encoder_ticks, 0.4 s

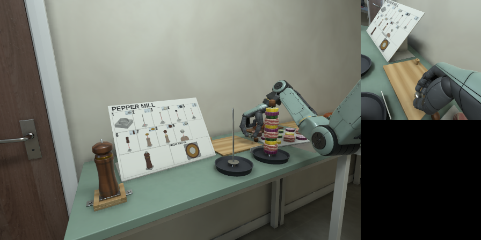R joints 67 28 96 39 -105 -33, 427 -443 65, 7 23 -97, 98 -21 2, 17, tips 19 35 149, 31 72 150, 8 72 150, -13 49 73. Torso joints 588. Base. Camera 404 489 325, 40 -90 -19, -92 -39 -6
2809,2369,3138,2493,852,1672,17,19,35,149,31,72,150,8,72,150,-13,49,73,588,0,0,2048

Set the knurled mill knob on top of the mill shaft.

2862,2362,3198,2537,866,1837,2,20,43,147,30,67,149,8,68,148,-13,50,68,589,0,0,2048
